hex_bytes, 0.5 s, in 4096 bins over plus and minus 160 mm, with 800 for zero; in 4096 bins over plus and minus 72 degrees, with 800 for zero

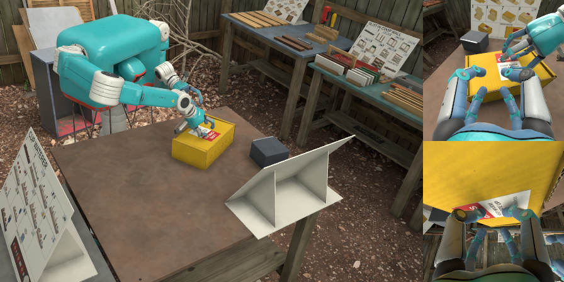R 54 833 1350, 52 76 39, 1 -46 89, 41, tips 0 -27 123, 29 0 123, 0 28 123, -28 0 123. L 6 791 1458, 69 41 -60, -26 -64 -73, 39, tips 0 26 123, 26 0 123, 0 -26 123, -26 0 123. Base. Camera 1706, 5 55 83, 100 -9 0

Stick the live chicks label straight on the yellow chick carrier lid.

7FE8B6708800800800A93800800800800800800800800800800800800800800800800800800B05800800800800800800800800800800800800800800800
